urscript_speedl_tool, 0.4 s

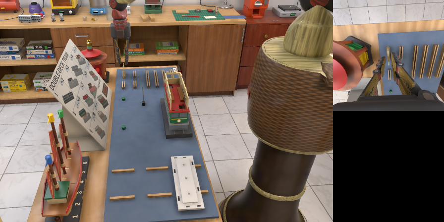R -211 612 1367, 0 100 0, 100 0 9, 18. Base. Camera 711, 1 56 83, 100 -1 0

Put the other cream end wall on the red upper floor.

speedl(in_tool([0.001, 0.001, 0.049, 0.00, 0.00, 0.00]), a=5)
rq_move(220)
set_base([0.000, 0.000, 0.000])
